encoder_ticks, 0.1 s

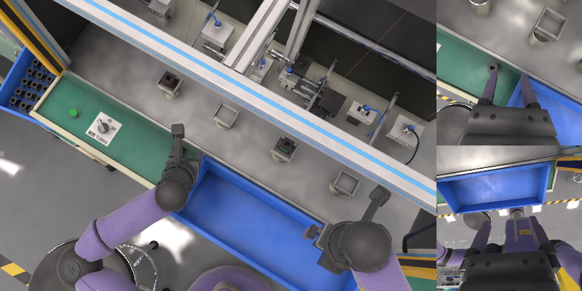R joints 138 -2 -90 50 -53 115 -119, 326 37 344, 0 0 -100, 0 -100 0, 68. L joints 84 92 -68 120 -114 75 53, 369 362 155, 58 22 -78, 37 -93 1, 41. Torso joints 379. Camera 227 196 1051, 21 13 -97, 52 -86 0
3622,2020,1026,2617,1450,3357,696,68,3002,3090,1273,3414,753,2897,2645,41,379

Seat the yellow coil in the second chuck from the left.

3622,2020,1025,2616,1449,3357,695,68,2962,3138,1243,3388,748,2844,2634,41,379
